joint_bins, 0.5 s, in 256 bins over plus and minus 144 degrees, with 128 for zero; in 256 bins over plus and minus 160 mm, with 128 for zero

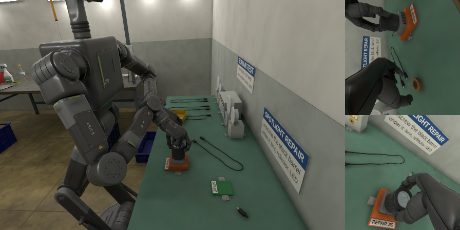R joints 25 19 -64 121 -5 -104 73, 338 -41 94, 0 1 -100, 98 -18 0, 53, tips 15 12 124, 24 79 126, 6 80 125, -10 43 56, -22 42 51. L joints 26 57 -83 130 -19 -56 27, 318 171 55, 54 31 -79, -50 86 -1, 34, tips 15 -13 124, 15 -80 126, 7 -44 75, -10 -40 66, -21 -39 59. Torso joints 396. Base. Camera 429 -756 587, -13 90 -42, 99 12 -6

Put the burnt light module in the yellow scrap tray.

129 131 127 129 131 132 125 150 128 116 129 129 134 128 128 134 129 128 128 128 128 128 128 128 128 128 128 128 128 128 90 128 128 128 128 128 128 128 128 128 128 128 128 128 128 128 128 128 128 128
